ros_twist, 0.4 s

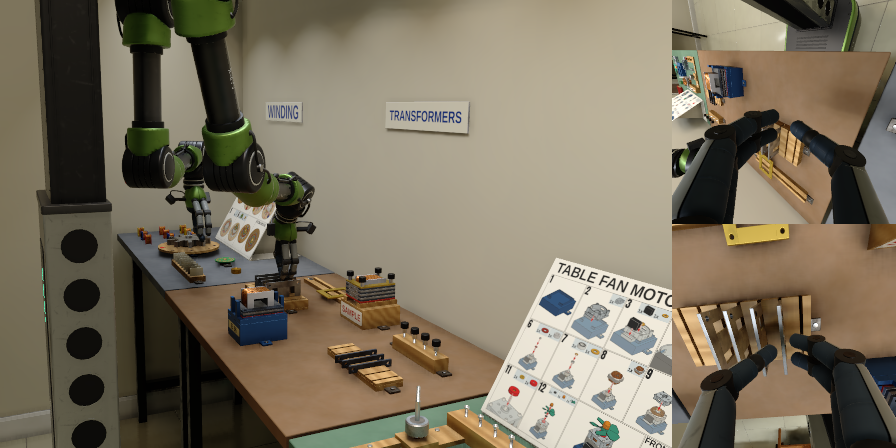R 404 189 914, 0 0 -100, 0 -100 0, 14, tips 0 -16 145, 12 15 146, -12 15 146. L 245 404 991, 0 -65 -76, 0 76 -65, 13, tips 0 16 146, 12 -14 147, -12 -14 146. Base. Camera -216 -1375 1340, 44 88 -17, 90 -44 2

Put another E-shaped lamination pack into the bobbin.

right_twist: {linear: {x: -0.002, y: -0.002, z: -0.046}, angular: {x: 0.00, y: 0.00, z: 0.00}}
right_gripper: {position: 0.014}
right_thumb: {thumb_x: 0.000, thumb_y: 0.000, thumb_z: 0.000}
right_index: {index_x: 0.000, index_y: 0.000, index_z: 0.000}
right_middle: {middle_x: 0.000, middle_y: 0.000, middle_z: 0.000}
left_twist: {linear: {x: 0.000, y: 0.000, z: 0.000}, angular: {x: 0.00, y: 0.00, z: 0.00}}
left_gripper: {position: 0.012}
left_thumb: {thumb_x: 0.000, thumb_y: 0.000, thumb_z: 0.000}
left_index: {index_x: 0.000, index_y: 0.000, index_z: 0.000}
left_middle: {middle_x: 0.000, middle_y: 0.000, middle_z: 0.000}
cmd_vel: {linear: {x: 0.000, y: 0.000}, angular: {z: 0.000}}
